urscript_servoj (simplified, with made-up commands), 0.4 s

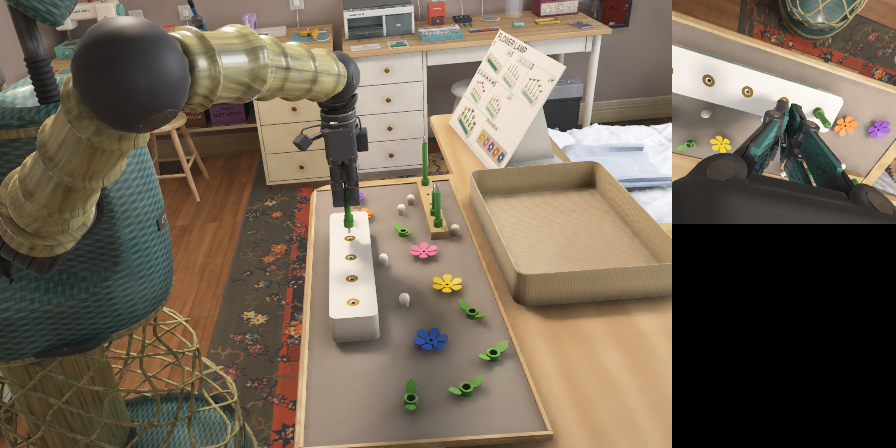R joints 136 35 57 120 122 71 -111, 588 -74 152, 0 0 -100, 0 100 0, 3. Torso joints 506. Base. Camera 616 -1110 673, -4 87 -49, 100 0 -9
servoj([2.3764, 0.6056, 0.9987, 2.0959, 2.1206, 1.2405, -1.9388])
rq_move(247)
set_torso([0.506])
set_base([0.000, 0.000, 0.0000])

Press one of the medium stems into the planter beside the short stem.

servoj([2.3679, 0.6037, 0.9929, 2.1024, 2.1086, 1.2284, -1.9316])
rq_move(255)
set_base([0.000, 0.000, -0.0001])
